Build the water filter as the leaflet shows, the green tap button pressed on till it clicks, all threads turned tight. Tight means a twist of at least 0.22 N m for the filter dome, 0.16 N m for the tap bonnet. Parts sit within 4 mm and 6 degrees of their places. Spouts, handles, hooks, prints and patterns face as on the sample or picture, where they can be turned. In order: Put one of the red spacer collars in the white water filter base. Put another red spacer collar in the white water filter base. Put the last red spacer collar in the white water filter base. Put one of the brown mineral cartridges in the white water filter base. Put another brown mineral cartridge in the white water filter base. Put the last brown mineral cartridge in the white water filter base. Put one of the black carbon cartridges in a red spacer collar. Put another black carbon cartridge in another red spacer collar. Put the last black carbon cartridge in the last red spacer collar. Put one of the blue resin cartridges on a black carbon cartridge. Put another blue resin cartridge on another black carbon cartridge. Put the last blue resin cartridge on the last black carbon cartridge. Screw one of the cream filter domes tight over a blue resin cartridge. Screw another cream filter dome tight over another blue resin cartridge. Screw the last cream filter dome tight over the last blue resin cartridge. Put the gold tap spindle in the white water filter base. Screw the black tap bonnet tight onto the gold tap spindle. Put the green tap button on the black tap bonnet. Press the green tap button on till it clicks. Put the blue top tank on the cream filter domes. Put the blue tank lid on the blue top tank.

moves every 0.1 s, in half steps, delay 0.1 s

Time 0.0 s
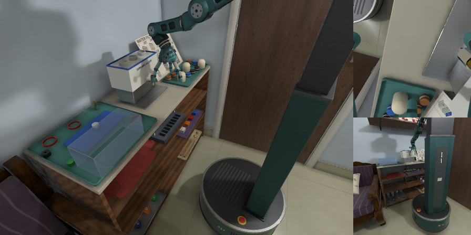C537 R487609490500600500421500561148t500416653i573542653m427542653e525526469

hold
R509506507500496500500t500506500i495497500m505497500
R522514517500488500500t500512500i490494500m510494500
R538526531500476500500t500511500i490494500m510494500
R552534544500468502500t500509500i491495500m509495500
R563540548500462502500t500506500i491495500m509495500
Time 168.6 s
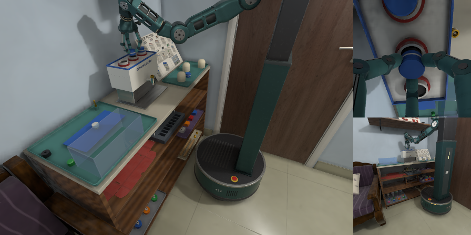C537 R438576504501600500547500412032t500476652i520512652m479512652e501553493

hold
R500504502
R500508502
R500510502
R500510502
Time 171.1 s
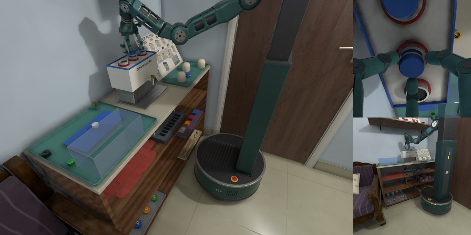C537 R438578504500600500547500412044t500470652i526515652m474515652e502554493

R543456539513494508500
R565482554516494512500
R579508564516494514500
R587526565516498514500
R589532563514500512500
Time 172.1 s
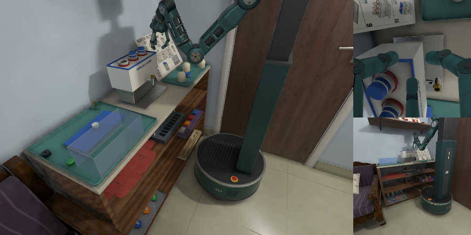C537 R473579530483597519544525414044t500470652i526515652m474515652e525584502

R584548554500522498500
R582548554498526496500
R580550554496528497500
R580548554494528497500
R582548554494528497500
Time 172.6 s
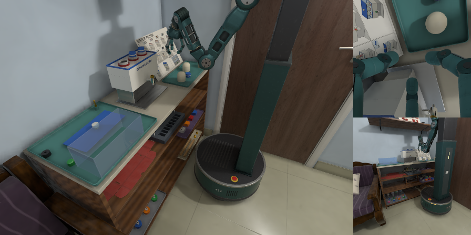C537 R495592544488597520525523406044t500470652i526515652m474515652e543594507

R584544554493530495500
R586544554491532495500
R587542553489532495500
R587542553488532498500
R587540553488532498500
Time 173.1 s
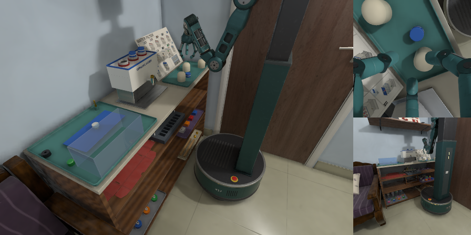C537 R517604558496599514499514401044t500470652i526515652m474515652e557599511

R587540551488532498500
R583540550488532498500
R577538547488530498500
R559528537492524499500
R540518525496516499500
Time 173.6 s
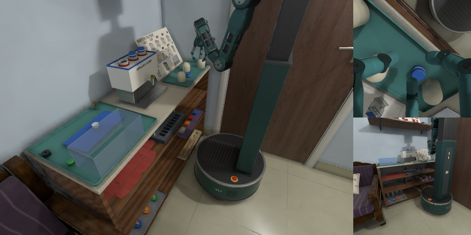C537 R540615571500600502471502404044t500470652i526515652m474515652e566601514

R520510512
R506504503500502500500
R500500500
hold
hold
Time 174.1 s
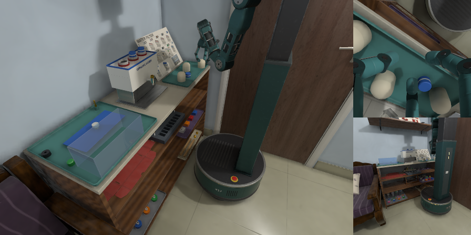C537 R545617574500600500464500407044t500470652i526515652m474515652e568601515

R500490500e500492500
R500476500e500476500
R500460500e498462500
R500450500e497456504
R500446500e495456507
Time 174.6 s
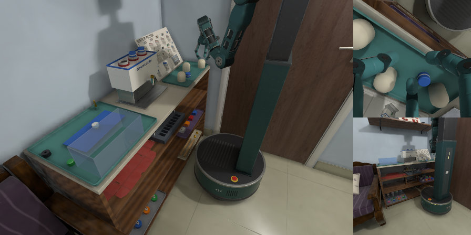C537 R545611574500600500464500407044t500470652i526515652m474515652e568596515

R500454500e498458502
R500460500e500458500
R500462500e502458498
R500458500e500456500
R500462500e502458498
